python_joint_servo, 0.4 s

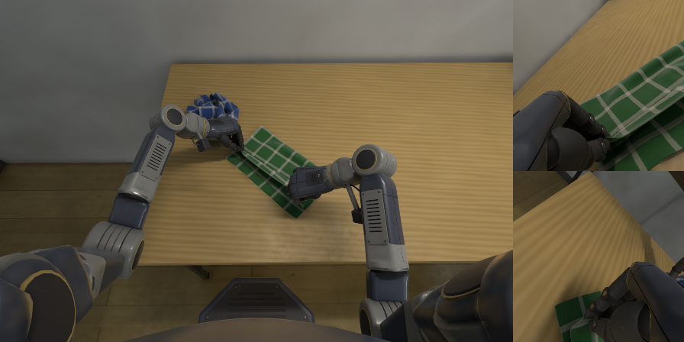R joints 59 6 -57 100 45 -95 -85, 374 -115 843, 10 5 -99, 1 100 5, 0, tips 13 43 124, 22 48 125, 2 50 126, -11 43 120, -27 49 110. L joints 21 31 -35 65 60 -65 -47, 546 59 839, -7 -28 -96, -63 76 -18, 0, tips 18 -50 123, 22 -58 128, 5 -42 122, -12 -47 121, -27 -48 109. Torso joints 635. Base. Head 0 60. Camera 100 0 1479, 50 0 -87, 0 -100 0
right.servo_j([1.023, 0.109, -0.995, 1.747, 0.790, -1.665, -1.480])
right.gripper.move(0.000)
right.move_thumb(0.013, 0.043, 0.124)
right.move_index(0.022, 0.048, 0.125)
right.move_middle(0.002, 0.050, 0.126)
right.move_ring(-0.011, 0.043, 0.120)
right.move_little(-0.027, 0.049, 0.110)
left.servo_j([0.368, 0.533, -0.603, 1.142, 1.039, -1.137, -0.812])
left.gripper.move(0.000)
left.move_thumb(0.018, -0.050, 0.123)
left.move_index(0.022, -0.058, 0.128)
left.move_middle(0.005, -0.042, 0.122)
left.move_ring(-0.012, -0.047, 0.121)
left.move_little(-0.027, -0.048, 0.109)
torso.move(0.635)
base.move(0.000, 0.000, 0.000)
head.move(0.000, 1.050)

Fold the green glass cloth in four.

right.servo_j([1.026, 0.099, -0.993, 1.742, 0.781, -1.662, -1.489])
right.gripper.move(0.023)
right.move_thumb(0.016, 0.025, 0.124)
right.move_index(0.022, 0.068, 0.126)
right.move_middle(0.003, 0.067, 0.126)
right.move_ring(-0.012, 0.066, 0.122)
right.move_little(-0.028, 0.071, 0.110)
left.servo_j([0.368, 0.533, -0.601, 1.134, 1.041, -1.132, -0.822])
left.gripper.move(0.030)
left.move_thumb(0.015, -0.021, 0.124)
left.move_index(0.021, -0.073, 0.126)
left.move_middle(0.004, -0.072, 0.125)
left.move_ring(-0.013, -0.071, 0.122)
left.move_little(-0.028, -0.073, 0.110)
head.move(-0.001, 1.051)
